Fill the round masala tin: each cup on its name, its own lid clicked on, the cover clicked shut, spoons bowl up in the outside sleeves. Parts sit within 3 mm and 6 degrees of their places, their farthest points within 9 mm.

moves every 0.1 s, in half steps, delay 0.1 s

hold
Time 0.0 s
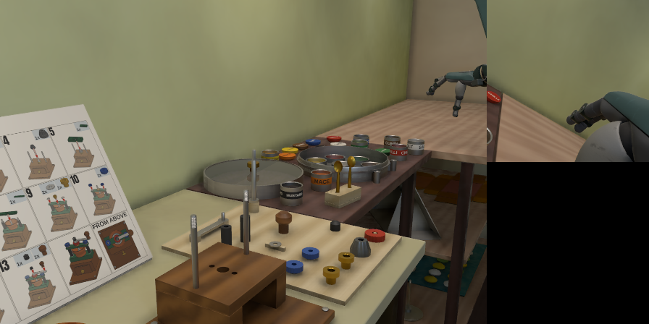C515 R656555640473588540459452578096t515488623i523605624m506606625e670440625

hold
Ri501500500
Ri502500500m501500500
Rm502500500
Rm502500500
hold
Ri501500500
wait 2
B505500500
B518500500
B534500500
B544500500
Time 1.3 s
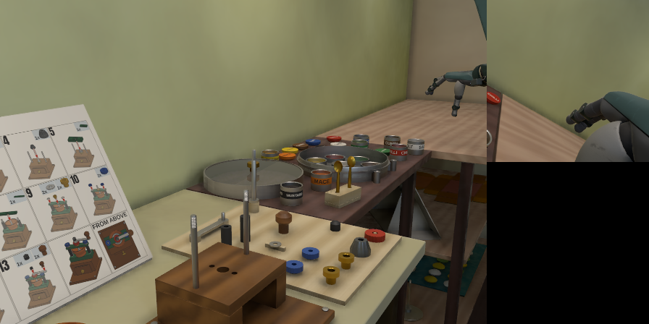C515 R655555641473588540459452577096t515488623i524605624m506606625e668440626

B543500500
B532500500
B515500500
hold
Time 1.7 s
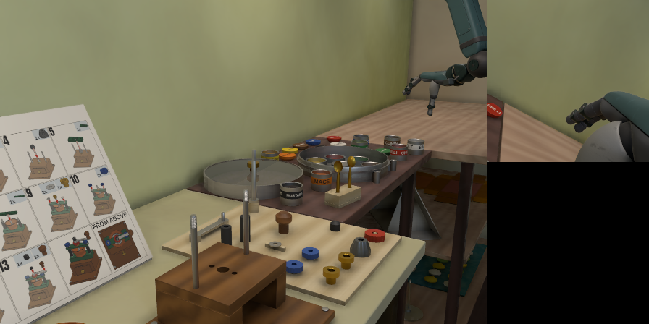C515 R639556650474588540459452578096t515488623i524605624m506606625e653440634

hold
hold
hold
hold
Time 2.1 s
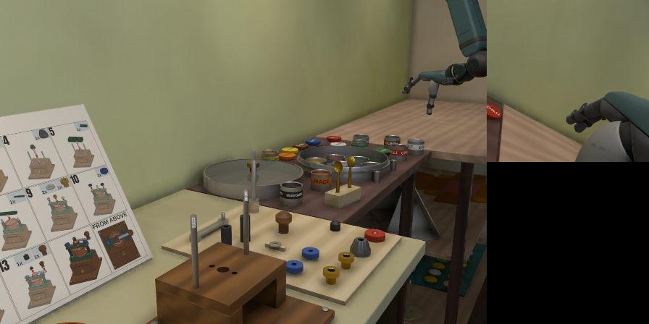C515 R639555649473588540459452578096t515488623i524605624m506606625e653440634

hold
hold
hold
hold
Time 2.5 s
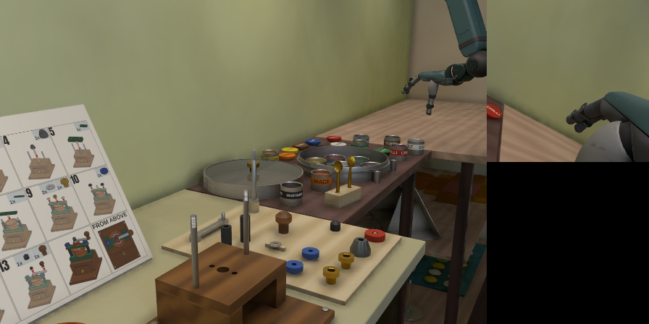C515 R639555649473588540459452578096t515488623i524605624m506606625e653440634

R499508493496498498500t500511501i500485501m500488500
R495516487494496495500
R493524483487494491500t500513501i500487500m500488500
R491524482482494487500t500512500i500491500m500488500
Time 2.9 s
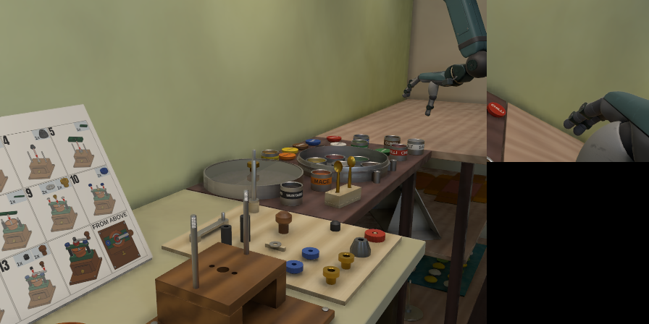C515 R638557648474589538457455578085t515496624i524593626m506598625e652440634

R491524482477494484500t500510500i500495500m500490500
R491524482472492480500t500505500i500495500m500495500
R491524482472492480500t500501500i500499500
R491522482472492480500t500507500i500496500m500497500
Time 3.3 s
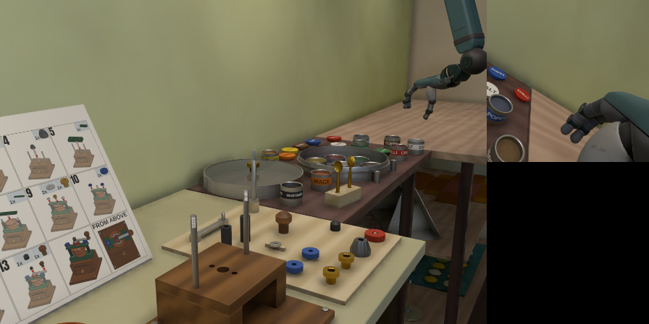C515 R637563644484596523449472581063t515507624i524585625m506586625e651435630

R491524482474492481500t500502500i500499500m500498500
R489524481477492482500t500507500i500496500m500496500
R491522482484494488500t500498500i500501500m501500500
R493520483490496493500
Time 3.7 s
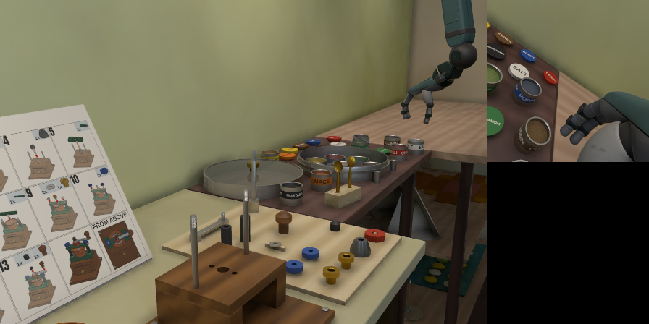C515 R636568639497600505442494581058t515511624i524583625m506584625e650430626

R496514489495498497500t500497500m500501500
hold
hold
hold
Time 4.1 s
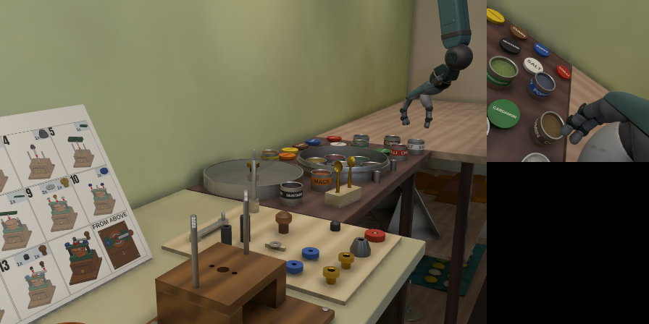C515 R635571637500600500440500580060t515510625i524584625m506584625e648431625

R501514498
R503532499
R504542500
R504538500
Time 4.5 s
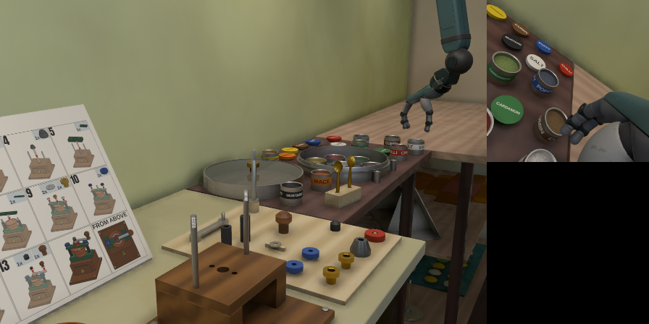C515 R635575637500600500441500580060t515510625i524584625m506584625e647434627

R504524500
hold
hold
R500498500500500500500
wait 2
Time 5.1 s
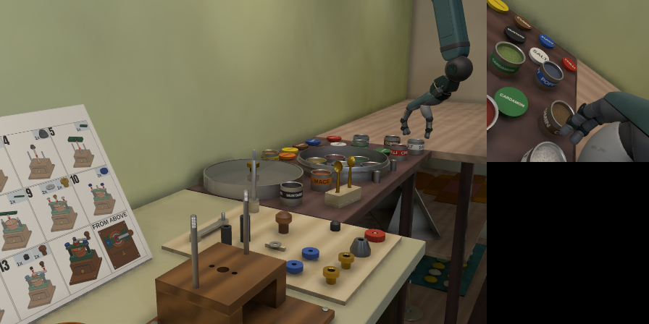C515 R636579637500600500441500581060t515510625i524584625m506584625e646440630

R501512498
R501524498
R501528498
R500522500
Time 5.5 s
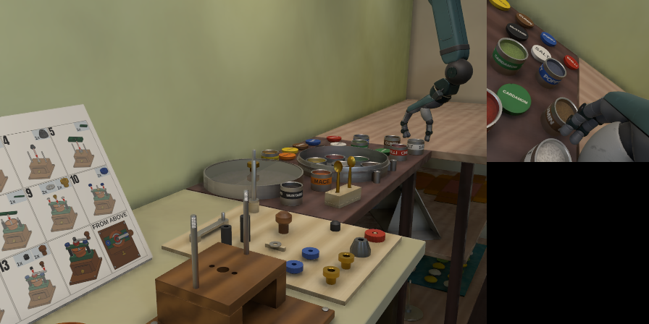C515 R636582637500600500441500580060t515510625i524584625m506584625e645442630

R500514500
hold
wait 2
R500502500t500505500i500495500m500495500
hold
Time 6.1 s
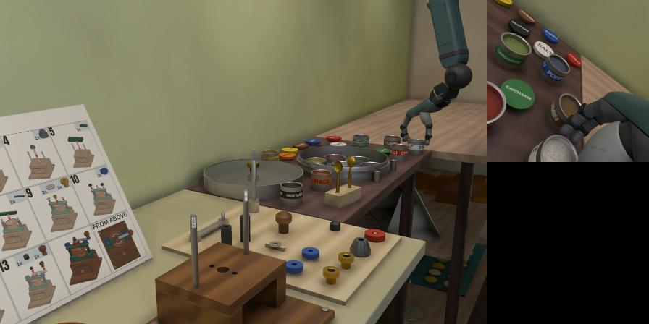C515 R636585637500600500441500580060t515510625i524584625m506584625e644446632

R500502500t500505500i500495500m500495500
Rt500504500i500495500m500495500
Rt500504500i500495500m500495500
Rt500504500i500495500m500495500
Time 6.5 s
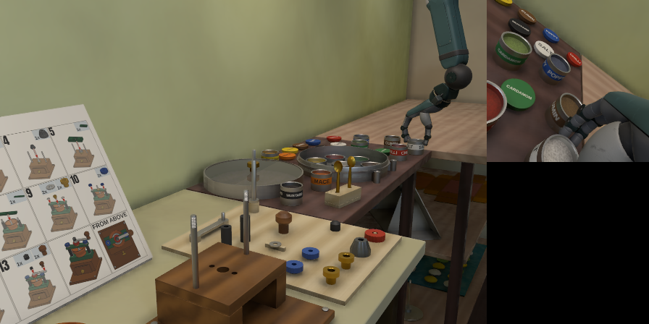C515 R636585637500600500441500580049t515514625i524578626m506579625e644446632

Ri500498499m500498499
R498498499t501513498i499495499m500495498
R497484496t501522495i499491498m500492497
R494466495500498500500t502523495m500491497
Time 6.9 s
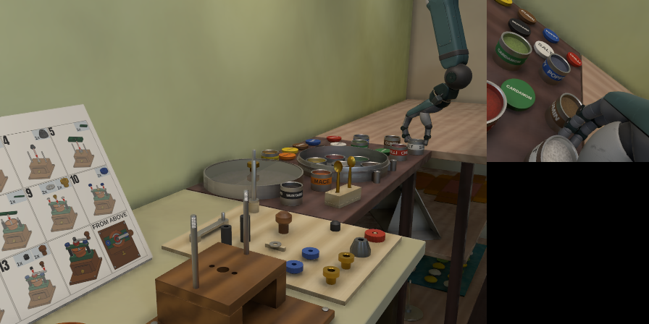C515 R636585637500600500441500580047t515515625i524576625m506576625e644446632

R478446485500492500500t501523495i499488498m500488497
R460436474500484500500
R434442457500476500500
R416458444500468500500
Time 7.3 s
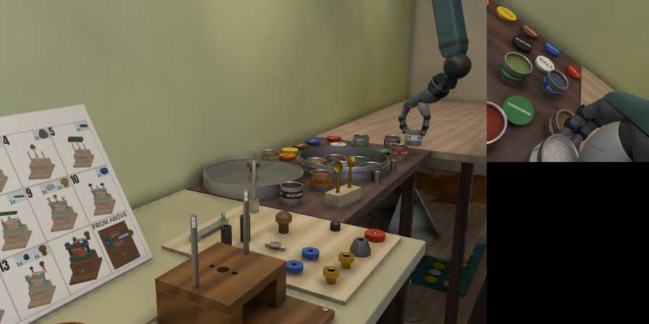C515 R632575634500600500436500577044t515517624i524576625m506576625e644436625

R405476436500466500500
R399488433500466500500
R397496432499466502500
R396500429499468502500
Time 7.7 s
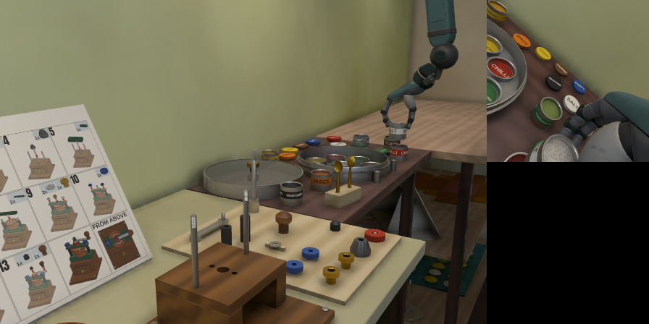C515 R614569622500600500420500560044t515517624i524576625m506576625e635428610

R396502429499470502500
R396504429500470500500
R398506430500472500500
R399506428498474499500t503523495i498488498
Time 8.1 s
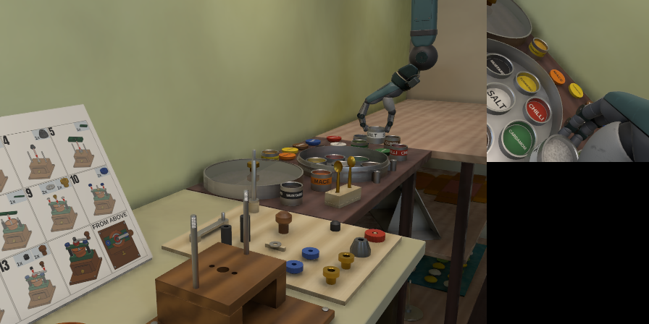C515 R594569608500600500409500541044t515517624i524576625m506576625e627429597

R404508433499478502500
R412510439499480502500
R434514452499486502500
R456514467499492502500
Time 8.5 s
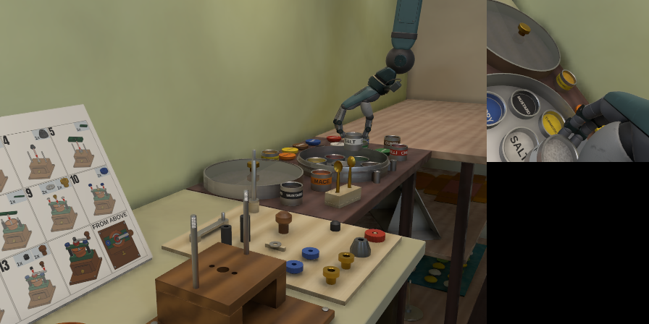C515 R575571594500600500403500525044t516517624i524576625m506576625e620432586

R479510483499496502500
hold
hold
hold
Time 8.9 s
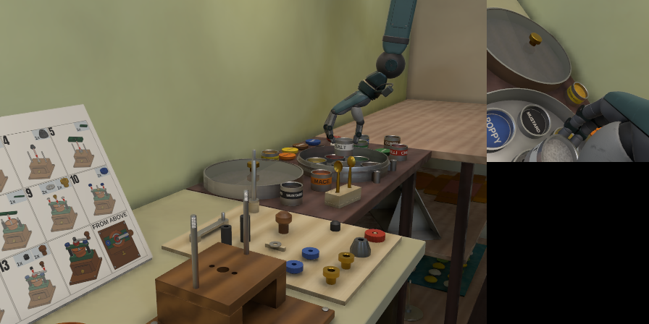C515 R569573590500600500402500521044t516517624i524576625m506576625e618435583

R497508501
R496518503
R498528504
R499532502
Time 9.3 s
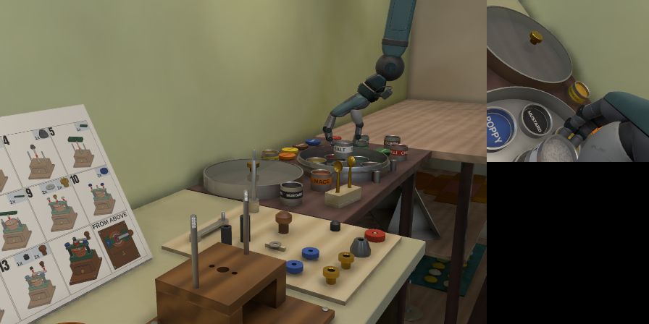C515 R568576590500600500402500521044t516517624i524576625m506576625e617437583

R500530500
R500526500
R500520500
R500514500
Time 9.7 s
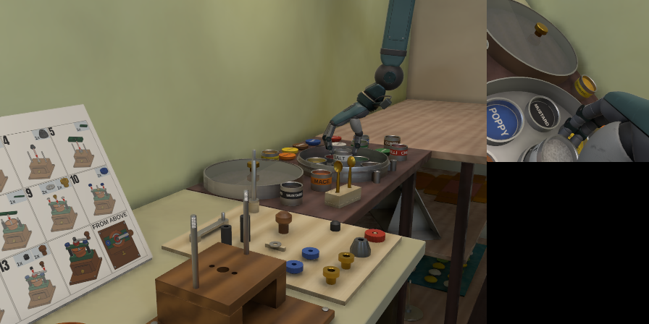C515 R568582590500600500402500521044t516517624i524576625m506576625e615443584

hold
Rt501523495
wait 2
R499502502t500512498i499494499m500494499
Rt501500500i500500501m500499500
